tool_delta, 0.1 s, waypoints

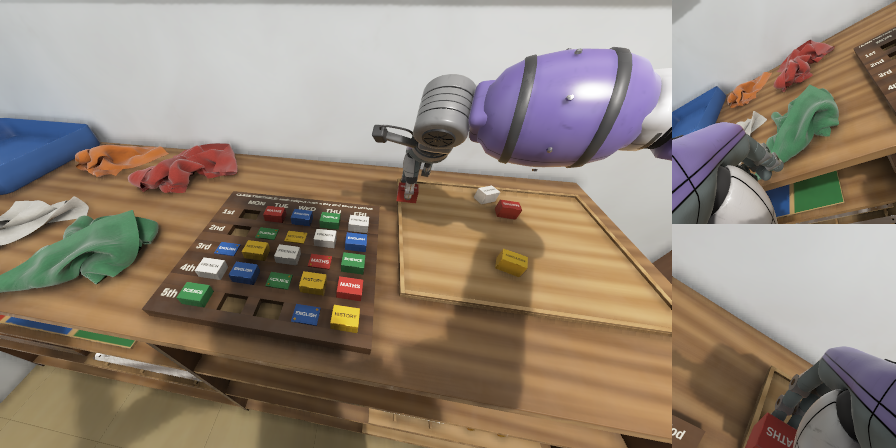R 159 314 434, 1 100 0, 27 -1 96, 25, tips 14 25 124, 24 65 126, 6 66 125, -10 42 56. L -499 215 17, 0 100 0, 18 0 -98, 96, tips 15 12 123, 21 -106 124, 4 -106 125, -13 -107 122. Base. Head -10 44. Camera 1208, 0 70 72, 100 0 0

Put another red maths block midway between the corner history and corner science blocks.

R524463500500500455486t502515497i499492498m500495498r500501499 L500499500500500500500i500500500 B500500500 E501500
